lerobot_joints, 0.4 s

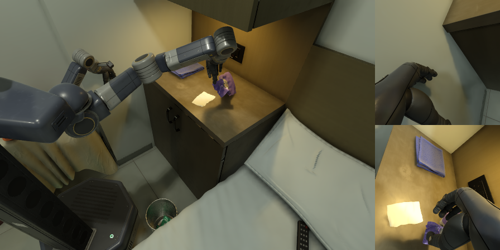R joints 39 102 69 47 -44 -112 -92, 432 -631 946, 4 -11 -99, 95 32 0, 36, tips 14 21 124, 21 73 126, 4 72 125, -12 73 122, -28 74 109. L joints -38 53 -1 81 -22 -103 28, 530 -76 798, 0 0 -100, -100 0 0, 96, tips 15 12 123, 21 -106 124, 4 -106 125, -13 -107 122, -28 -104 102. Torso joints 360. Camera -321 -631 1417, 69 10 -72, 14 -99 0
{"right_j1.pos": 38.8, "right_j2.pos": 101.9, "right_j3.pos": 69.3, "right_j4.pos": 46.8, "right_j5.pos": -43.6, "right_j6.pos": -112.0, "right_j7.pos": -91.5, "right_grip.pos": 38, "right_thumb_x.pos": 14.4, "right_thumb_y.pos": 21.2, "right_thumb_z.pos": 124.1, "right_index_x.pos": 20.7, "right_index_y.pos": 72.5, "right_index_z.pos": 125.7, "right_middle_x.pos": 4.2, "right_middle_y.pos": 72.1, "right_middle_z.pos": 125.4, "right_ring_x.pos": -12.4, "right_ring_y.pos": 72.6, "right_ring_z.pos": 121.6, "right_little_x.pos": -27.8, "right_little_y.pos": 74.5, "right_little_z.pos": 109.2, "left_j1.pos": -38.2, "left_j2.pos": 52.8, "left_j3.pos": -1.0, "left_j4.pos": 81.4, "left_j5.pos": -22.1, "left_j6.pos": -102.6, "left_j7.pos": 28.2, "left_grip.pos": 100, "left_thumb_x.pos": 15.1, "left_thumb_y.pos": 12.2, "left_thumb_z.pos": 123.0, "left_index_x.pos": 21.1, "left_index_y.pos": -105.8, "left_index_z.pos": 124.2, "left_middle_x.pos": 4.0, "left_middle_y.pos": -106.3, "left_middle_z.pos": 125.3, "left_ring_x.pos": -12.5, "left_ring_y.pos": -106.8, "left_ring_z.pos": 121.6, "left_little_x.pos": -28.0, "left_little_y.pos": -104.4, "left_little_z.pos": 102.2, "t1.pos": 359.8}

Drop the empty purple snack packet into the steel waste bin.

{"right_j1.pos": 41.0, "right_j2.pos": 102.7, "right_j3.pos": 69.7, "right_j4.pos": 40.1, "right_j5.pos": -42.1, "right_j6.pos": -110.4, "right_j7.pos": -92.0, "right_grip.pos": 38, "right_thumb_x.pos": 14.6, "right_thumb_y.pos": 21.0, "right_thumb_z.pos": 124.1, "right_index_x.pos": 20.7, "right_index_y.pos": 72.6, "right_index_z.pos": 125.7, "right_middle_x.pos": 4.2, "right_middle_y.pos": 72.6, "right_middle_z.pos": 125.4, "right_ring_x.pos": -12.3, "right_ring_y.pos": 72.2, "right_ring_z.pos": 121.5, "right_little_x.pos": -27.6, "right_little_y.pos": 73.9, "right_little_z.pos": 109.2, "left_j1.pos": -38.2, "left_j2.pos": 52.8, "left_j3.pos": -1.0, "left_j4.pos": 81.4, "left_j5.pos": -22.1, "left_j6.pos": -102.6, "left_j7.pos": 28.2, "left_grip.pos": 100, "left_thumb_x.pos": 15.0, "left_thumb_y.pos": 12.0, "left_thumb_z.pos": 123.1, "left_index_x.pos": 21.1, "left_index_y.pos": -105.6, "left_index_z.pos": 124.2, "left_middle_x.pos": 4.0, "left_middle_y.pos": -106.2, "left_middle_z.pos": 125.3, "left_ring_x.pos": -12.6, "left_ring_y.pos": -106.9, "left_ring_z.pos": 121.5, "left_little_x.pos": -28.2, "left_little_y.pos": -104.4, "left_little_z.pos": 102.2, "t1.pos": 359.8}
